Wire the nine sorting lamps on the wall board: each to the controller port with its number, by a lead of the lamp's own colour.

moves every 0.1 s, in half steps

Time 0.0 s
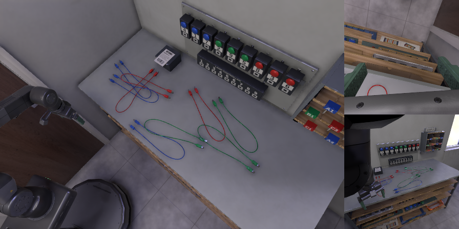C564 R341743365500600500407500536110e302632299

R498498499
R498494499
R498480499e500482500
R501462498e500464500
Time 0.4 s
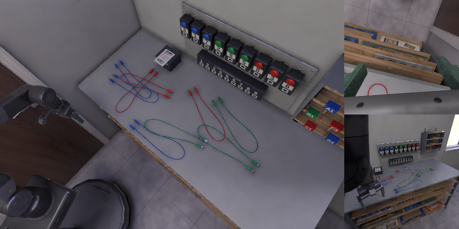C564 R341740365500600500407500537110e302631298

R501452498e500456497
R498452499e500458497
R498458499e500458500
R498470499e502460507
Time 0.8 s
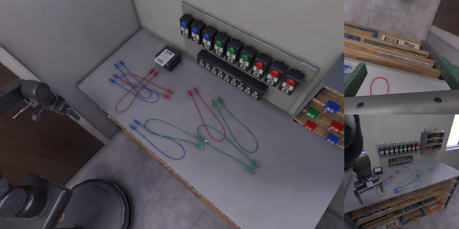C564 R341730365500600500407500537110e302621298

R500486497
hold
hold
hold
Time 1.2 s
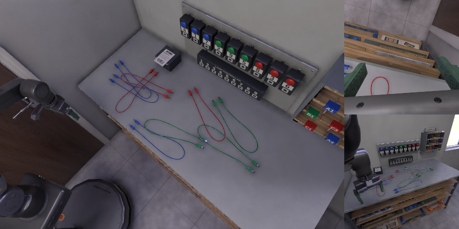C564 R341729365500600500407500537110e302619299

hold
hold
B503496498
B508489494
B513481489
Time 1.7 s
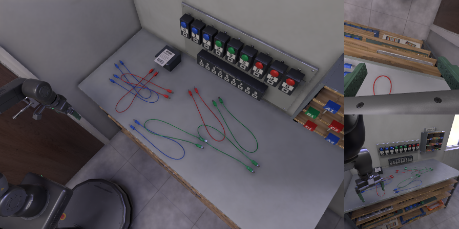C564 R345729365500600500407500538110e305619299

B519474484
B524467480
B528461477
B531456474
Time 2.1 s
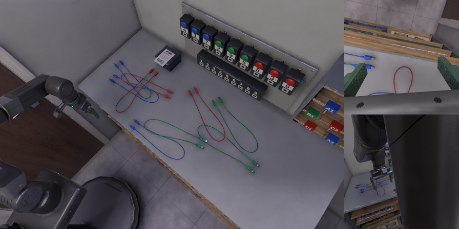C564 R371729365500600500410500543110e324619302

B533451471
B536447469
B538445468
B539444467
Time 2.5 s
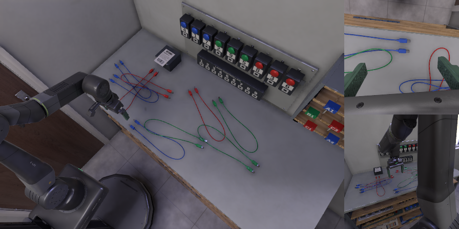C564 R409729363500600500415500552110e355619304

B538444467
B538445467
B537447468
B535450470
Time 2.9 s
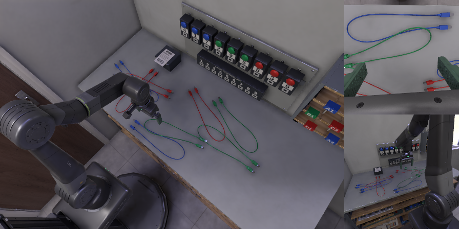C564 R448729356500600500420500560110e388619303

B532454473
B528459476
B524465479
B520472483
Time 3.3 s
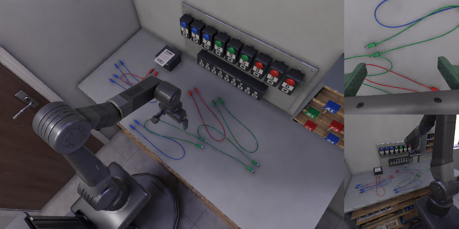C564 R475729349500600500425500566110e413619300

B515479487
B510486492
B505494496
hold
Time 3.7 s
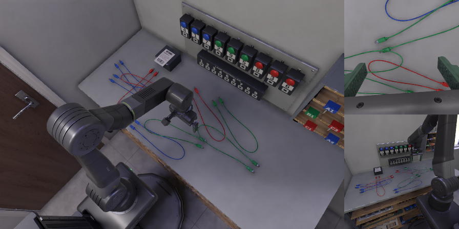C564 R483729346500600500426500567110e423619298

hold
hold
hold
hold
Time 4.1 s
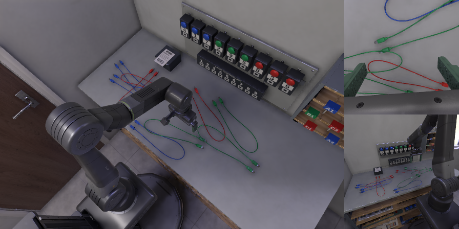C564 R483729347500600500426500567110e422619299

hold
E501500
E514502
E542506
E574512
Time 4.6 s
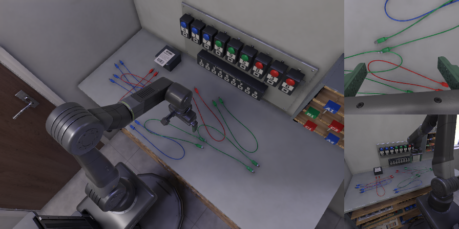C564 R483729347500600500426500567110e422619299

E597515
E601516
E584513
E553508
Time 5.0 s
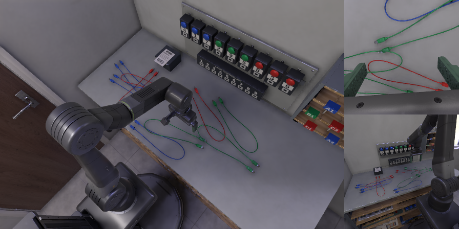C564 R483729347500600500426500567110e423619299

hold
hold
hold
hold
hold
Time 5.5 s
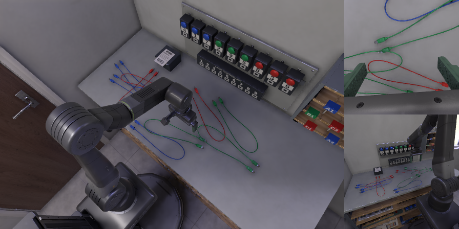C564 R483729347500600500426500567110e423619299

hold
R494496503508514506460
R487496504518528514460
R474502507522538521460
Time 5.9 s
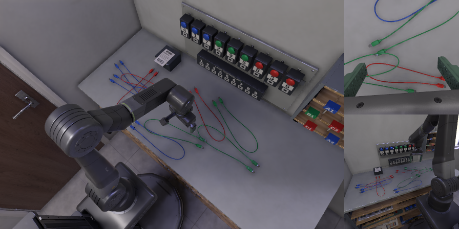C564 R481729347494599509437489577109e422618297

R460514509523542528500
R446528512518542535460
R434538514514542539460
R426548516509540540460
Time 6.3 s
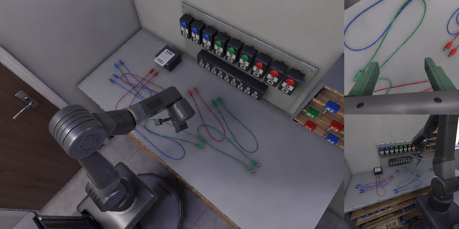C564 R468736350474593526470466589070e425619297

R420554516505538544500
R417558516501538545500
R420560516496538547500
R421560517492536545500
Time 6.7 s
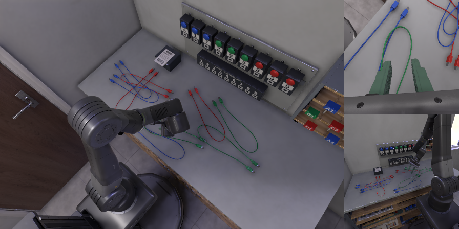C564 R451749354453581537510464593030e432622304

R424560518489536545500
R425558519488536543500
R432558521487538542500
R441554521485536540500
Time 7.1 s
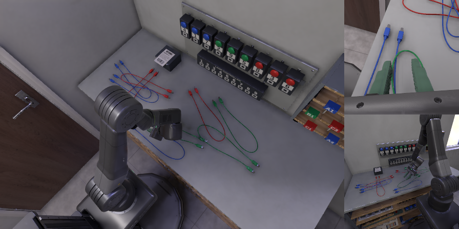C564 R435762359441567545545482587030e443631317

R451546520485534538500
R464536519489530529500
R475526514492524521500
R487514506494512511500
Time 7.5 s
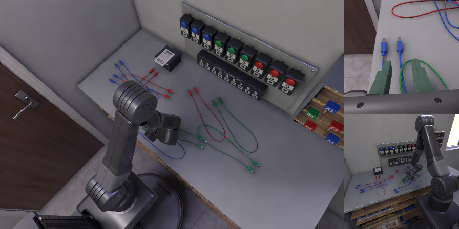C564 R428769363438559552564500577030e452641327

R494504500
hold
hold
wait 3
R497498497
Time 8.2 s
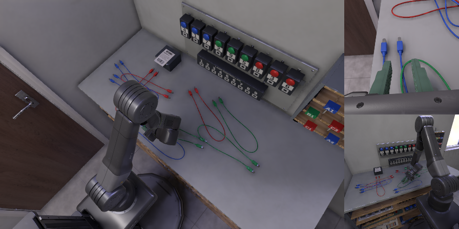C564 R428770363438559551564500577030e452641327

hold
hold
hold
R478510515500500500496
R457522531
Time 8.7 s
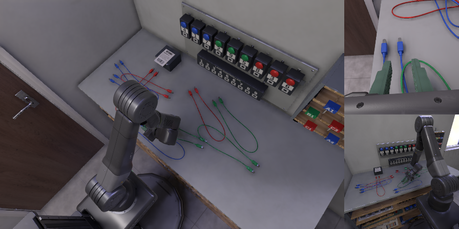C564 R426770364438559551564500577030e451642329

R449528536
R450528534
R452534533
R455540530
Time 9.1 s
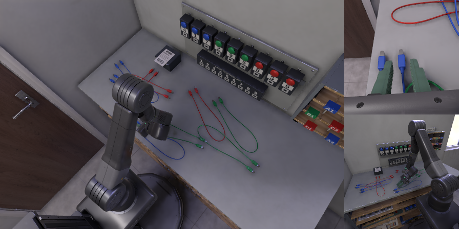C564 R415777372438559551564501577026e447648340

R469536523
R485528511
R494518503
R497512500
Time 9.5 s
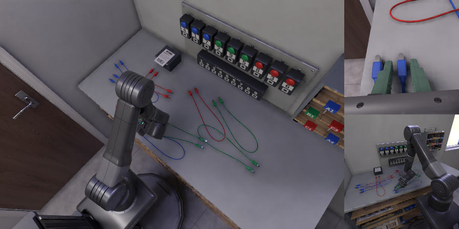C564 R411784376438559551564501577026e447655347

R499506499
hold
hold
R500498497501500501474
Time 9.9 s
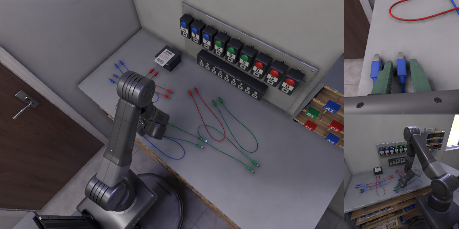C564 R411785376438559551564500577026e447656348

hold
hold
hold
hold
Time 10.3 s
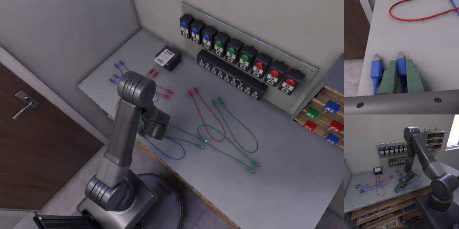C564 R411785376437558552564500577013e448656348

hold
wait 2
R489466488
R480428478
R470402467
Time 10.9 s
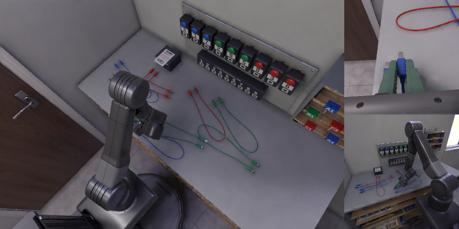C564 R408775373438559552564500577013e444648343

R470396467500502500500
R492412488497514508500
R518436514492528518500
R538460533489540526500
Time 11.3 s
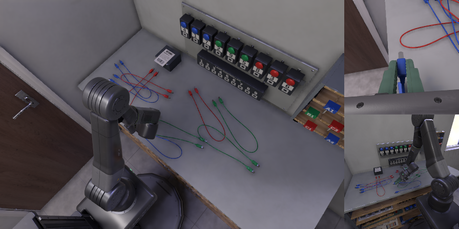C564 R408758372441556558574509566013e433632326

R550476541489548529500
R563488545489550532500
R571494549490550533500
R580500552491548535500
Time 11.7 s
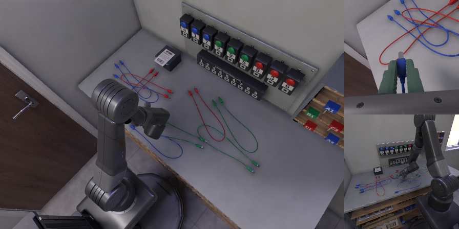C564 R423755383453548574588535534013e439634325

R588504555494548535500
R595508560495548537500
R599512561498546537500
R605514564501544537500
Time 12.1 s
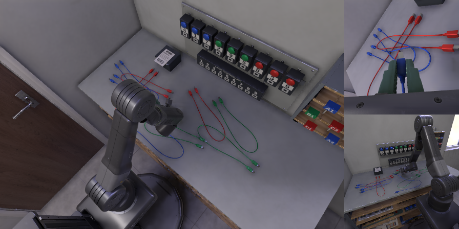C564 R441757395466541585582557506013e450641328

R609516566502544538500
R609518566505540538500
R609518566508538539500
R609516566511536539500
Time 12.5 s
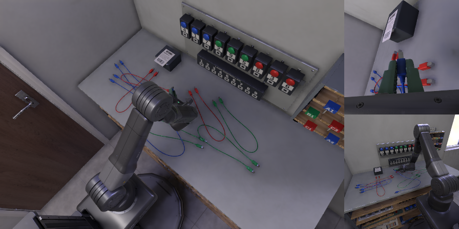C564 R468762412485528595556581485013e462653333

R607516567514534539500
R606514569517532539500
R601512570519530542500
R596508570522526542500
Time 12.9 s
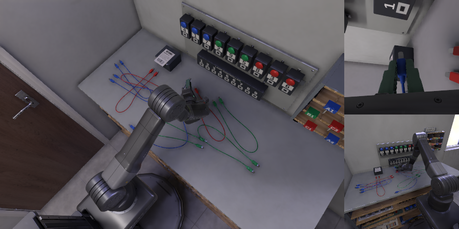C564 R491765427501514599524596487013e471667338

R585506566524524541500
R565502554521518535500
R545498540517512525500
R522496521509506513500
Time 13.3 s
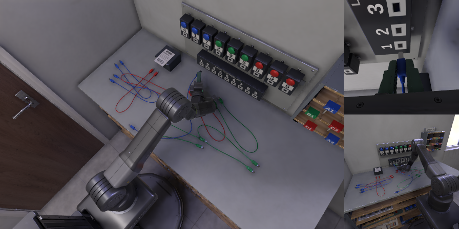C564 R505766438511501599500600499013e476680343

hold
hold
R497498500
hold
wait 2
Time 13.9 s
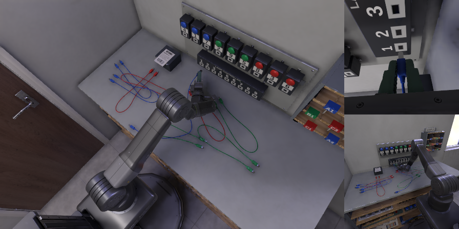C564 R505766438511501599500600499013e476681343

R490498531
R486498559
R492498551
R505498523
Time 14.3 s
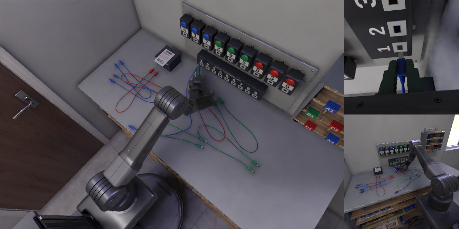C564 R503766447511501599500600499013e473684348

R511496509
R510498508
R508498509
R509500510
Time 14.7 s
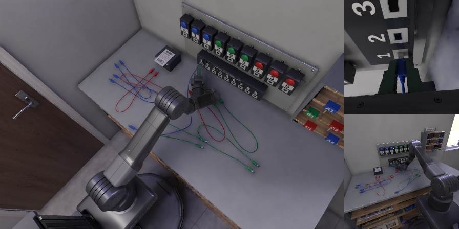C564 R506766450511501599500600499013e473685348

R512498513
R513498515
R513498515
R513500515
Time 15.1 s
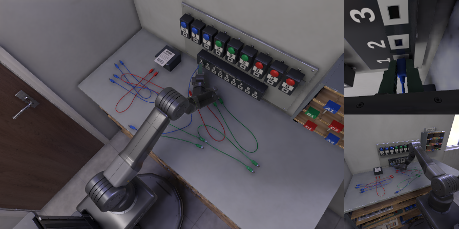C564 R507766452510500600500600500013e474687349

hold
hold
R505500506
R501500501
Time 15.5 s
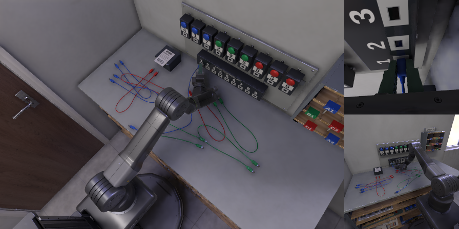C564 R507766452510500600500600500013e474687349

R499500499
R496498496
hold
R497500494
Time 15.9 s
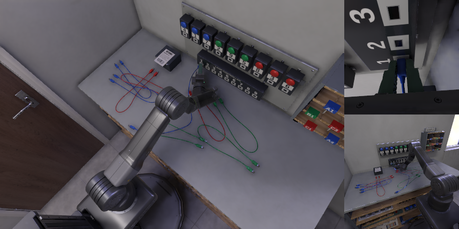C564 R507766452511500599500600500013e473686349

hold
hold
R497498497500500500517
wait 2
R498498491500500500511
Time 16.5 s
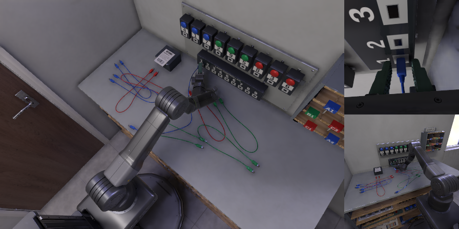C564 R507766451511500599500600500030e473686349

R496496463
R492496429497500500500
R488498406489504499500
R485498400479510500500
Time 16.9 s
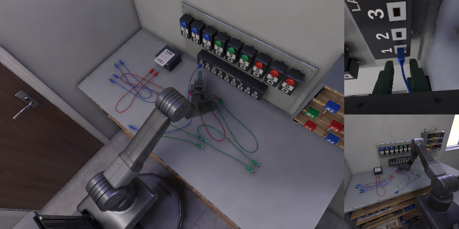C564 R505765435514506599500600494024e475679343

R489494399463516498500
R495492396451522496500
R501490388448524493500
R509488379447524492500
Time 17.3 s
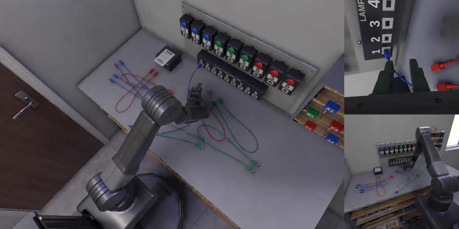C564 R505764412530538588499592460024e468657331

R516486372447526492500
R520484371448526490500
R525486370450524489500
R529488374451524491500
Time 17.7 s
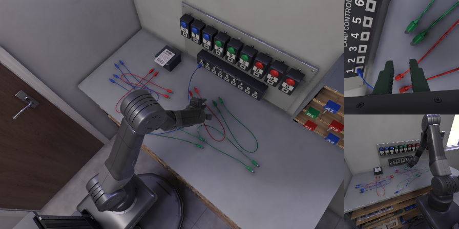C564 R510761384547564561495571430024e458640317

R523492403462518494500
R516494434475514496500
R514496450479512498500
R512496451479510498500
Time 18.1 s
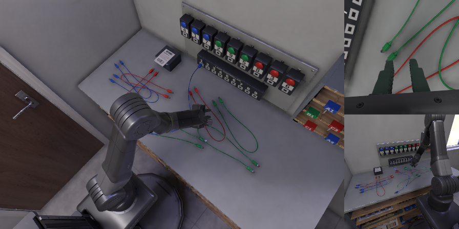C564 R514760369554573542489556418024e453634312

R511496452480508499500
R516500437472512499500
R527506411459518499500
R530516405449520500500
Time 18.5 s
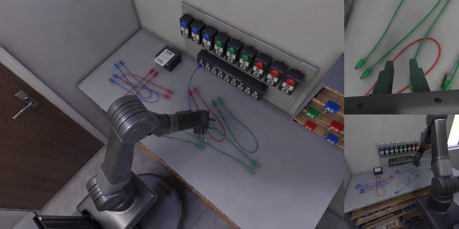C564 R517761356558579522482538409024e452632309

R528526418446518503500
R524532440453514505500
R519532464463510504500
R511524482476506503500
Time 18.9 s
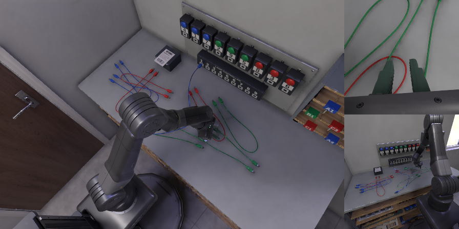C564 R523767343555582488472505404024e458638314

R502510493489502502500
hold
R499498499
hold
hold
